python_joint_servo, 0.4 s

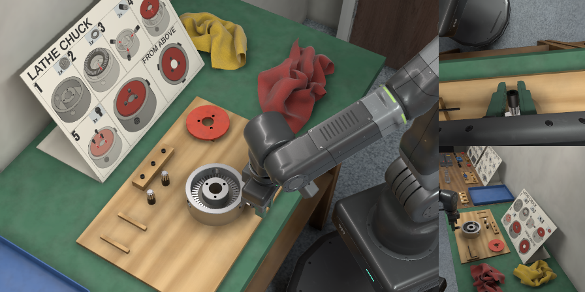R joints 1 10 105 0 66 54, 388 -73 82, -1 0 -100, 82 58 -1, 17. Torso joints 347. Camera 715 489 1147, -23 -55 -80, -92 39 -1
arm.servo_j([0.021, 0.169, 1.827, -0.004, 1.152, 0.934])
arm.gripper.move(0.017)
torso.move(0.347)

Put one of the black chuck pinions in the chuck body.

arm.servo_j([0.021, 0.213, 1.865, 0.000, 1.067, 0.936])
arm.gripper.move(0.000)
